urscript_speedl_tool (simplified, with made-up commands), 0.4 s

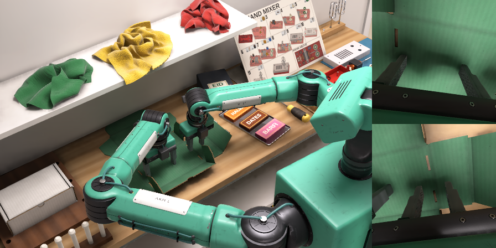R -41 1168 1222, -8 99 11, 82 0 57, 38. L -163 1196 1145, 0 100 1, 82 0 57, 92. Base. Camera 1211, -4 66 75, 100 6 0

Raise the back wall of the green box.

right: speedl(in_tool([0.182, 0.001, 0.007, 0.01, -0.11, 0.00]), a=5)
right: rq_move(167)
left: speedl(in_tool([0.000, 0.000, 0.000, 0.00, 0.00, 0.00]), a=5)
left: rq_move(42)
set_base([0.000, 0.000, 0.000])
